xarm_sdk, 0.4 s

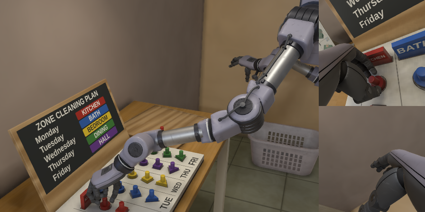R 482 -303 211, 52 -44 -74, 82 1 57, 96, tips 15 -12 123, 26 105 124, 5 106 125, -16 106 122, -40 102 103. L 407 748 60, 2 3 -100, -77 -64 -3, 26, tips 15 -26 124, 22 -67 125, 5 -67 125, -11 -41 61, -27 -38 55. Base. Camera -280 1348 745, 57 -73 -38, -78 -62 0
right.set_servo_cartesian([481.9, -302.9, 211.3, 142.1, 21.4, 74.7])
right.set_gripper_position(850)
right.move_thumb(15.0, -12.1, 123.1)
right.move_index(25.9, 105.4, 124.4)
right.move_middle(5.0, 106.3, 125.3)
right.move_ring(-16.1, 106.2, 121.7)
right.move_little(-39.7, 102.0, 103.2)
left.set_servo_cartesian([407.4, 748.0, 59.6, -178.1, 0.4, -50.1])
left.set_gripper_position(230)
left.move_thumb(15.0, -26.0, 123.9)
left.move_index(22.2, -66.8, 125.4)
left.move_middle(5.0, -67.2, 125.2)
left.move_ring(-11.5, -40.6, 60.7)
left.move_little(-27.2, -37.8, 55.4)
base.move(0.0, 0.0, 0.0)

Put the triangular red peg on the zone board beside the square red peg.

right.set_servo_cartesian([482.0, -302.9, 211.3, 142.1, 21.4, 74.7])
right.move_thumb(15.0, -12.0, 123.1)
left.set_servo_cartesian([409.2, 743.9, 77.9, -178.1, 0.3, -50.1])
left.set_gripper_position(227)
left.move_thumb(15.0, -26.4, 124.0)
left.move_index(22.5, -67.3, 125.5)
left.move_middle(5.0, -66.7, 125.2)
left.move_ring(-11.5, -39.8, 64.9)
left.move_little(-27.2, -37.8, 59.4)
base.move(0.0, -0.3, 0.0)
